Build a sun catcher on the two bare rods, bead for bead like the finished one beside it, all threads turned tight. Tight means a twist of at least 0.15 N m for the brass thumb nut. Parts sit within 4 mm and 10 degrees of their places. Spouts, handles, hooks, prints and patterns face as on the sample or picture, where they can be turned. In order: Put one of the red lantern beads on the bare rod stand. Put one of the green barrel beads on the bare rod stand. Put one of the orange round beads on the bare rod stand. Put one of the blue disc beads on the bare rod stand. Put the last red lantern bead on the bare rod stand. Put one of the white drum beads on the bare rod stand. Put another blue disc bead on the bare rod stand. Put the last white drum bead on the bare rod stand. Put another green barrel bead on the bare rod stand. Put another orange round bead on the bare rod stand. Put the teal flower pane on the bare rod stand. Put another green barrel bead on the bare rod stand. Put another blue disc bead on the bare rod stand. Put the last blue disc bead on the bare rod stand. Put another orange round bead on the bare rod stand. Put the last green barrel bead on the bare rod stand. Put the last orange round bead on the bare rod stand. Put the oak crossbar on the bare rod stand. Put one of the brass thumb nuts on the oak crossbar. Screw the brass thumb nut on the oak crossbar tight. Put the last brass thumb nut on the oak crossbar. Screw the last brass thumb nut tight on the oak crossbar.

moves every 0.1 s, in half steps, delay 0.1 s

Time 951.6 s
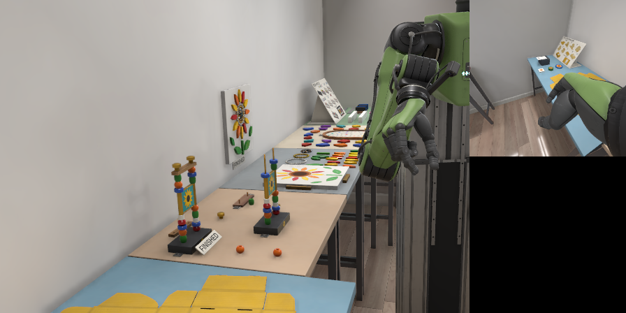C513 R581560469523587456411500453021t516522625i515572625m506543574r490540566e584576550

B559498492
B564498494
B568498495
B571498498
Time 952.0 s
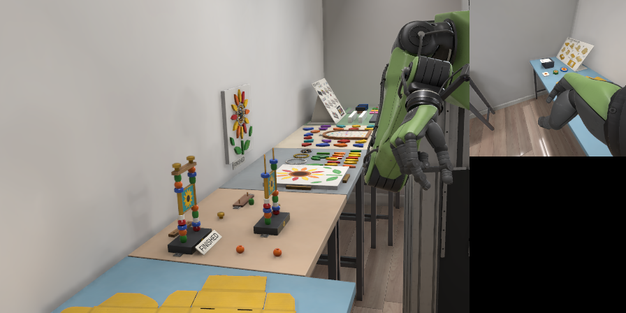C513 R578560446523587456411500454021t516522625i515572625m506543574r490540566e582576525

B573498498
B573498500
B570498501
B567499502
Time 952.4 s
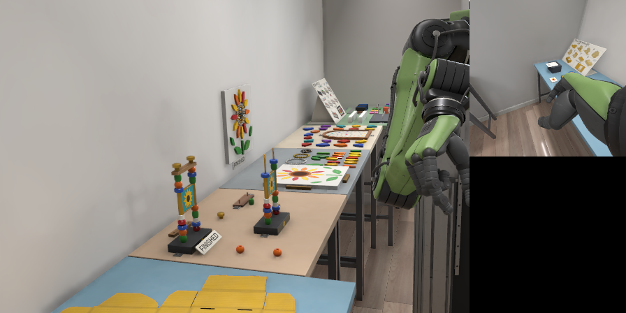C513 R574560417523587456411500455021t516522625i515572625m506543574r490540566e579576496

B562499503
B556499503
B548499502
B540499503
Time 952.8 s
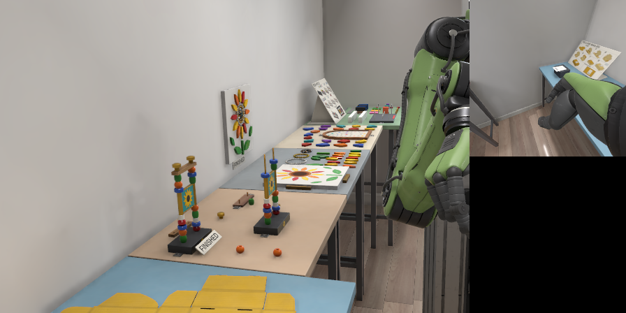C513 R572560393523587456411500455021t516522625i515572625m506543574r490540566e576576473

B531499503
B521499503
B511499502
hold
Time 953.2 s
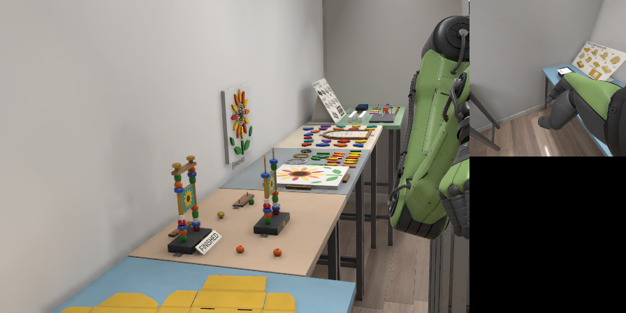C513 R572560383523587456411500454021t516522625i515572625m506543574r490540566e576576463

hold
hold
hold
hold
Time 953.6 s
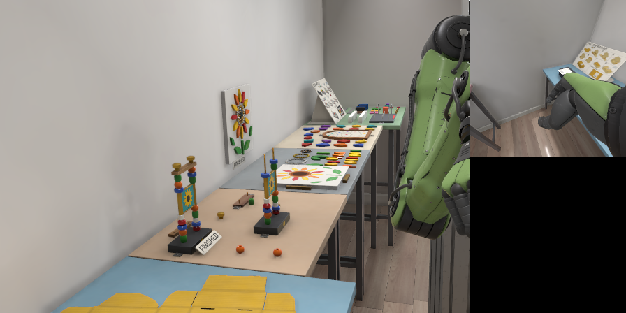C513 R572560384523587456411500454021t516522625i515572625m506543574r490540566e576576463

hold
hold
hold
hold
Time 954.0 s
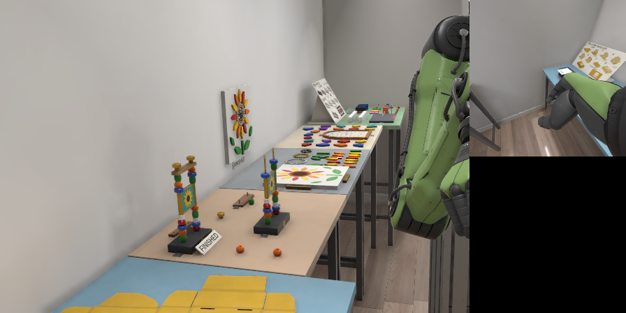C513 R572560384523587456411500454021t516522625i515572625m506543574r490540566e576576463

hold
B500500499
B500500495
B500500488
B500500479
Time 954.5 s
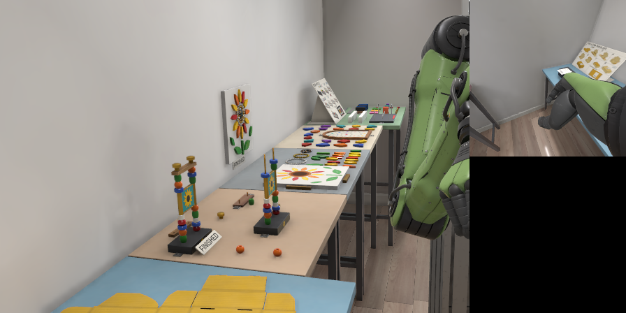C513 R571560384523587455411500455021t516522625i515572625m506543574r490540566e575576464

R498500501 B500500471
B500500463
B500500456
B500500449
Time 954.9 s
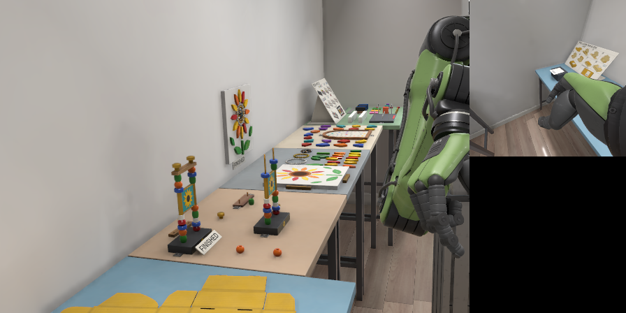C513 R559560392518587454407500463021t516522625i515572625m506543574r490540566e570576471

B500500443
R499500503 B500500437
B499500431
R499500503500500500500 B499500426
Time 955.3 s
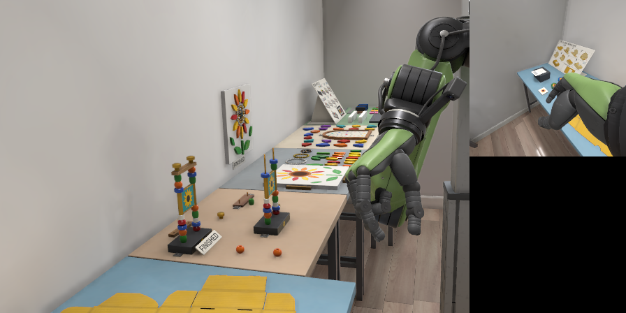C513 R540560408510587451402500479021t516522625i515572625m506543574r490540566e563576486

B499500422
B500500419
B500500416
B500500413
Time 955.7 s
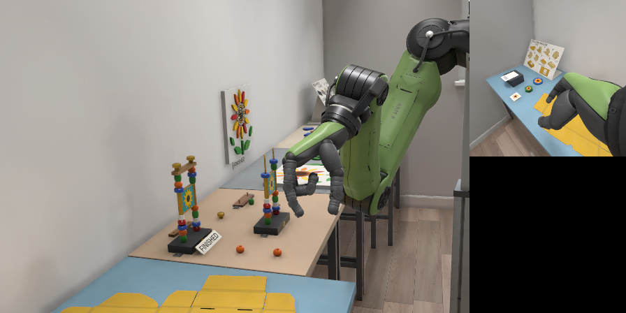C513 R518560436499587450400500501021t516522625i515572625m506543574r490540566e558576507

B499500412
B499500410
B499500410
B500500411
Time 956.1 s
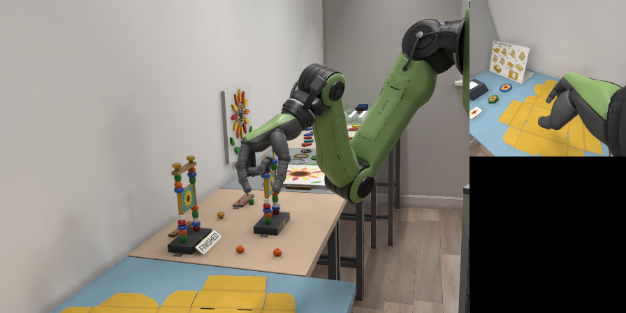C513 R502560471487587452404500526021t516522625i515572625m506543574r490540566e559576530

B500500414
B500500416
B499500419
B499500423
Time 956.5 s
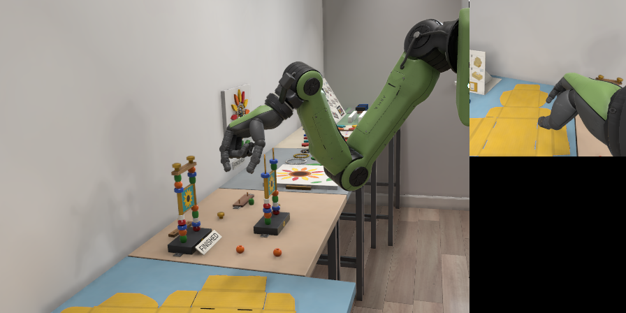C513 R495560513474587457414500551021t516522625i515572625m506543574r490540566e565576551

B499500427
R500498500 B500499432
B500499437
B500499444
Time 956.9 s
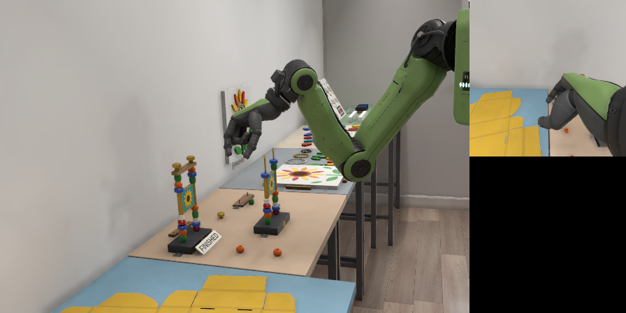C513 R498560543466587463426500567021t516522625i515572625m506543574r490540566e573576567

B499499451
R500500500 B499499458
B500499465
R499500498 B500499472
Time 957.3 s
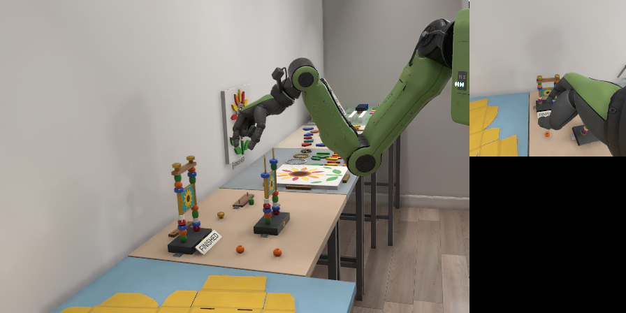C513 R502560561462587467434500575021t516522625i515572625m506543574r490540566e580576576

B500499481
R499500498 B499499489
hold
hold
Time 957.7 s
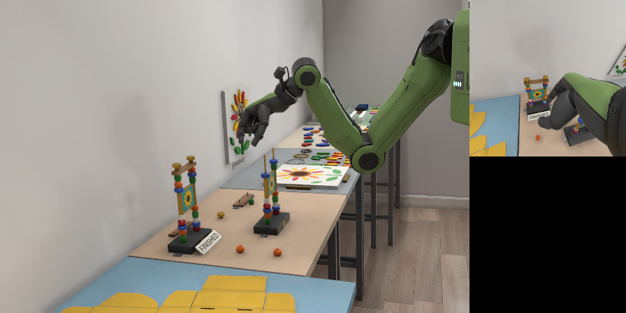C513 R504560568461587469438500579021t516522625i515572625m506543574r490540566e582576579

R499500498
hold
hold
hold
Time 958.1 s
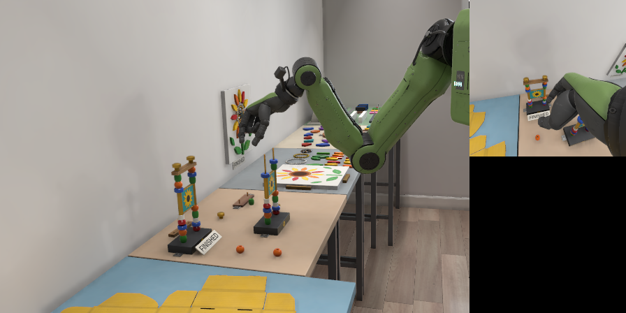C513 R504560568461587469438500578021t516522625i515572625m506543574r490540566e582576579

R510524497501498502500t500497500i500502500 B500500500
R517552493499496503500t500496500i500504500
R526582490497494504500
R532598487497492506500
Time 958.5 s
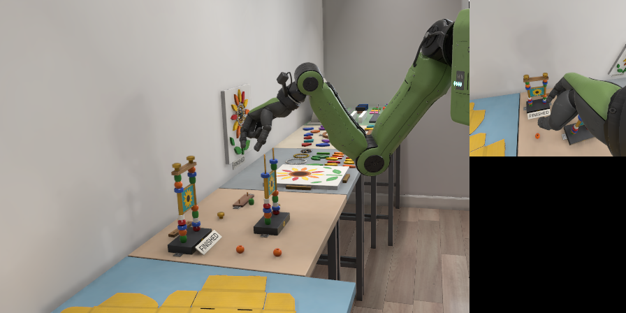C513 R506567567460586468437499577025t515519625i515575625m506543574r490540566e591581579

R537610484496492505500
R538612486496490505500
R538610486494490506500
R536610487494490506500
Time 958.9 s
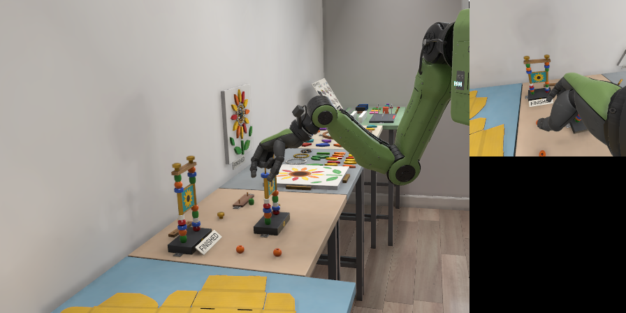C513 R513589564460584463432499573027t515518625i515576625m506543574r490540566e614588581

R536610487492490507500
R536610487492492507500
R531602490493492504500
R523588492495494503500
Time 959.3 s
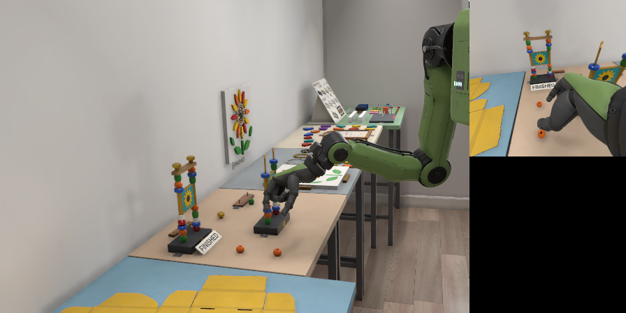C513 R521614561459580456427500568027t515518625i515576625m506543574r490540566e631589580

R513566495
R506546499498496501500
R502524499
hold
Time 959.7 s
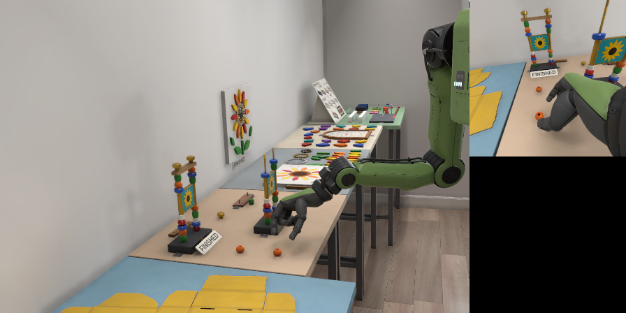C513 R523624560459579454425500567027t515518625i515576625m506543574r490540566e635589578

R500500500500500500500
hold
R497500499t500504500i500496500
R488504491500498500500
R479510482t500502500i499500500
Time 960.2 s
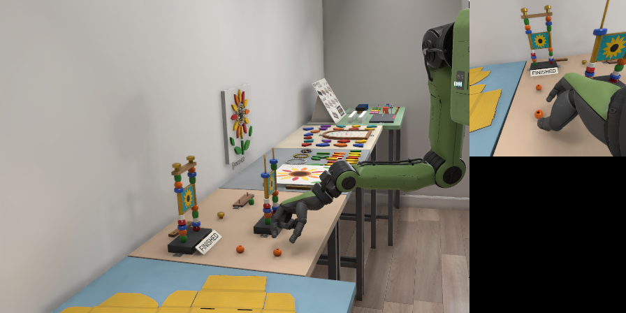C513 R523625559459579454425500566023t515521625i515573625m506543574r490540566e634590577

R476520481500496500500t500506499i500496500m500500499r500500499
R480530486t500501500i500498500m500501500r500500501
R489534492t500504499i501496499r500501500
R495534496500498500500t500499500i499500500m500500501r500500501
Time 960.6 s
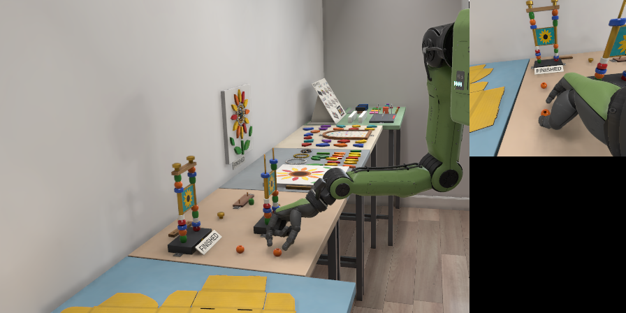C513 R519631556460579453424500565018t516524624i516570625m506544574r490541566e630591573

R499522498t499499500i499500500
hold
hold
Rt499503500i500497500
Rt499504500i500496500
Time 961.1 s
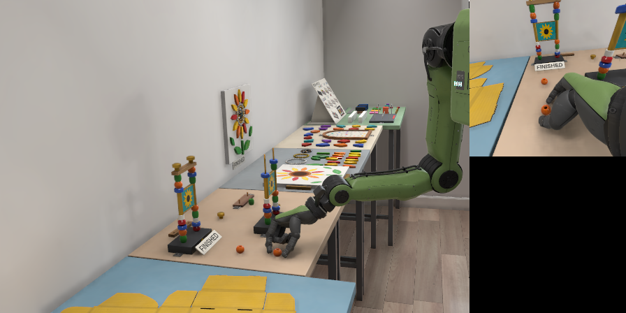C513 R518633556460579453424500564018t515524624i515571625m506543574r490540566e630591572

Ri500496500
Rt500504500i500496500
Rt500504500i500496500
Rt500504500i501496500
